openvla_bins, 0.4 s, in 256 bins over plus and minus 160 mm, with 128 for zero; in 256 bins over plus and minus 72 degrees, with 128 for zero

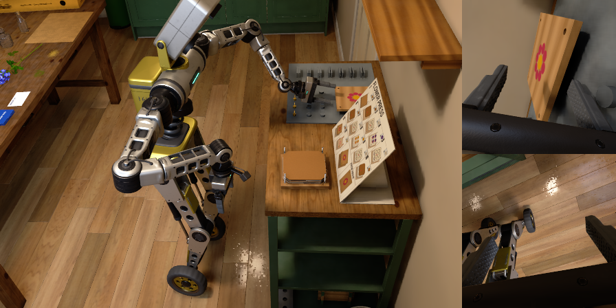R -18 146 1536, 8 74 67, -25 66 -71, 110. L 445 -269 2019, 98 18 -2, -12 72 68, 76. Base. Camera 1253, -8 -74 -67

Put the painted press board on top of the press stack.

128 128 128 128 128 128 255 133 130 128 128 128 128 176 128 128 128
